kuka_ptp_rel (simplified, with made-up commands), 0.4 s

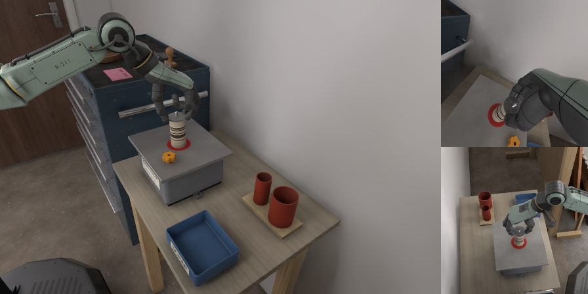R joints -12 7 106 2 -75 -3, 600 138 231, 0 0 -100, 97 26 0, 41, tips 19 25 148, 31 85 150, 8 86 150, -13 48 73. Torso joints 791. Camera 587 -554 593, 17 81 -57, 98 -18 3

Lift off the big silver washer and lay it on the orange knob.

PTP_REL {A1 -0.02, A2 0.11, A3 0.88, A4 -0.02, A5 -0.96, A6 0.05}
GRIP(27.0)
SET_ring({ring_x 0.0, ring_y 1.3, ring_z -3.0})
